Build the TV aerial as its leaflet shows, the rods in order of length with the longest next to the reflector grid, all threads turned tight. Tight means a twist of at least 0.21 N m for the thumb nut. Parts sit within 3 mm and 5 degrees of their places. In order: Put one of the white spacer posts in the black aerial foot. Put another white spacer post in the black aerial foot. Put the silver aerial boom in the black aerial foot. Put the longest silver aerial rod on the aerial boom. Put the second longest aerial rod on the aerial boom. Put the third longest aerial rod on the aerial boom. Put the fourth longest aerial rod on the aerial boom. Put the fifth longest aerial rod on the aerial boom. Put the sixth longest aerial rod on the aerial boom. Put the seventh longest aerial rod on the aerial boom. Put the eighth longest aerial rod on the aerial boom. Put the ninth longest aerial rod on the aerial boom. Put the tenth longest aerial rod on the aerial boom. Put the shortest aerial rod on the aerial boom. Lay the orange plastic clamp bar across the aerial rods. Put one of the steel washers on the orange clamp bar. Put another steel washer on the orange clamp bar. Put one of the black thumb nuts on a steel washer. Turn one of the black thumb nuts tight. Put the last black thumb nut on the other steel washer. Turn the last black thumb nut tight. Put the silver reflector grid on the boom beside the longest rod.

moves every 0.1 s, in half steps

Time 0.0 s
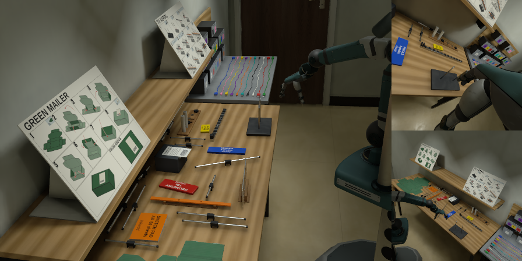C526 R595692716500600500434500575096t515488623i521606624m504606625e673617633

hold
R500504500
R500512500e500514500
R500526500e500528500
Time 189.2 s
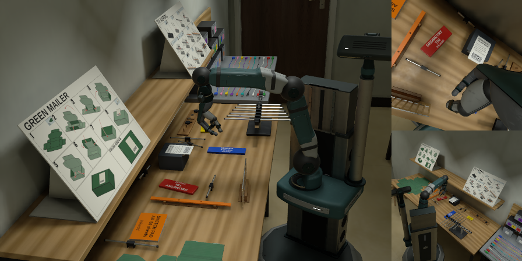C526 R508696649562573472437568537004t515533624i516560625m507543574e583656654

B500500518
B500500518
B500500516
B500500516
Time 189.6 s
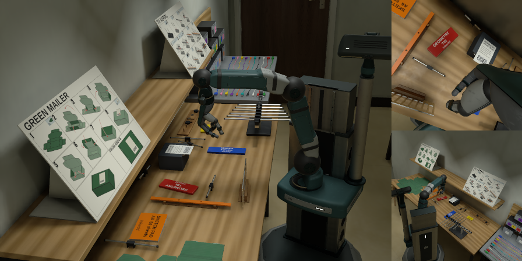C526 R509696644564573475435568534004t515533624i516560625m507543574e583656653

B500500514
B500500514
B500500512
B500500511
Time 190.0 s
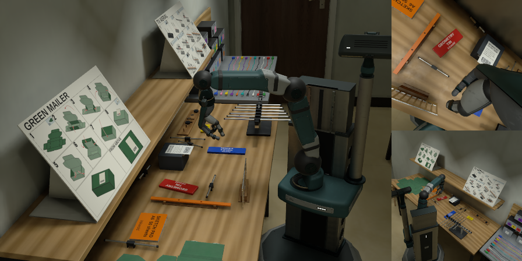C526 R510696641564573477434568531004t515533624i516560625m507543574e584656652

B500500509
B500500507
B500500506
hold
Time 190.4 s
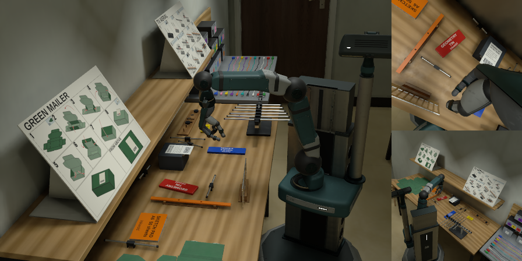C526 R510696639565573479433568530004t515533624i516560625m507543574e584656652

B500500502
hold
B500500501
hold
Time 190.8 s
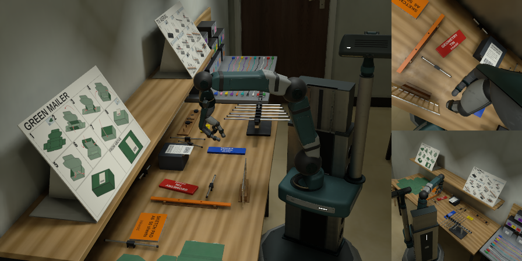C526 R510696638565573479433568530004t515533624i516560625m507543574e584656651

B500500502
B500500502
B500500503
B500500504
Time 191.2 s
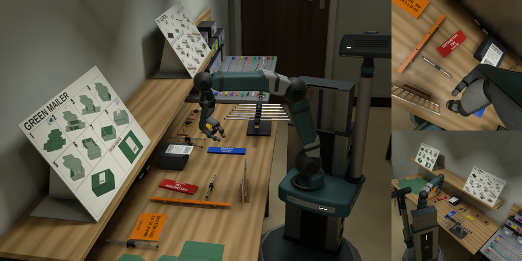C526 R510696638565573479433568529004t515533624i516560625m507543574e584656651

B500500505
B500500505
B500500505
B500500506
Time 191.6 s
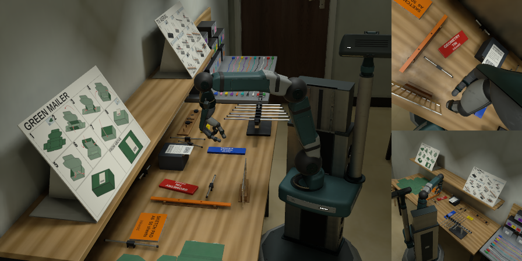C526 R511696636565573480433568528004t515533624i516560625m507543574e584656651

B500500507
B500500507
B500500507
B500500508
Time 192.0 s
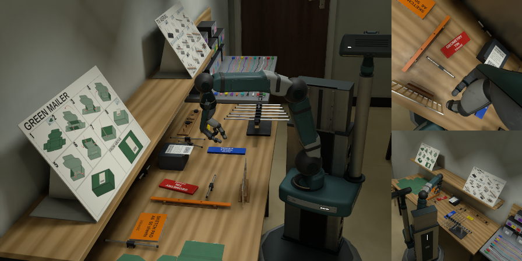C526 R511696634566573481432568527004t515533624i516560625m507543574e585656650

B500500508
B500500509
B500500509
B500500509
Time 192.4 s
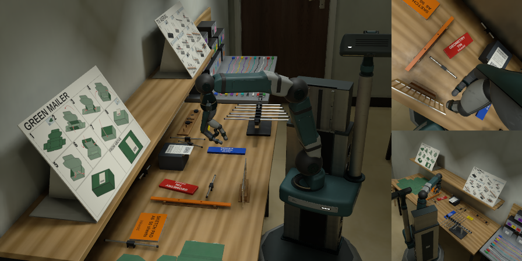C526 R512696632566573483431568525004t515533624i516560625m507543574e585656650

B500500509
B500500509
B500500509
B500500509
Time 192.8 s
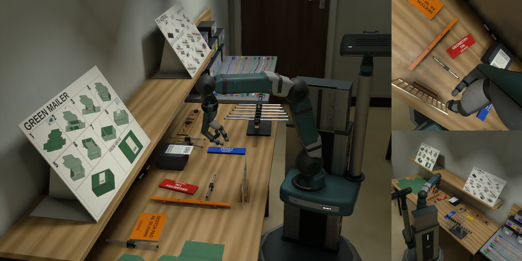C526 R513696629567573485431568524004t515533624i516560625m507543574e586656649

B500500510
B500500510
B500500510
B500500509
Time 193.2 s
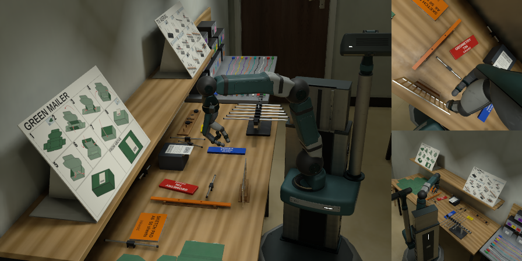C526 R514696627567573487430568522004t515533624i516560625m507543574e586656649

B500500509
B500500509
B500500509
B500500509
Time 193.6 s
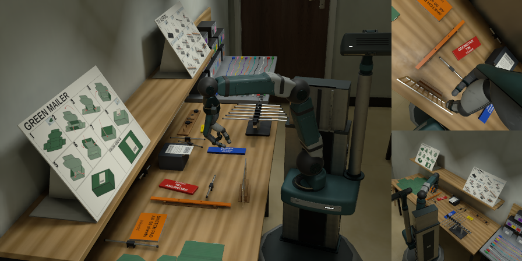C526 R515696624567573488430568520004t515533624i516560625m507543574e586656648

B500500508
B500500508
B500500507
B500500507
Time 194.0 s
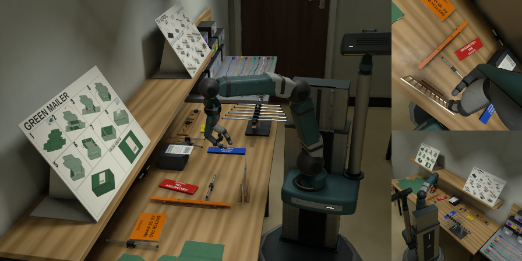C526 R516696622568573490429568518004t515533624i516560625m507543574e587656647

B500500506
B500500506
B500500506
B500500506
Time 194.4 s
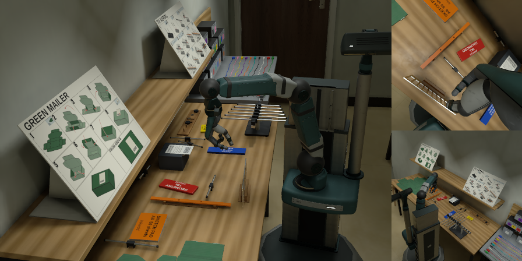C526 R517696621568573491429568517004t515533624i516560625m507543574e587656647

B500500505
B500500504
hold
B500500502
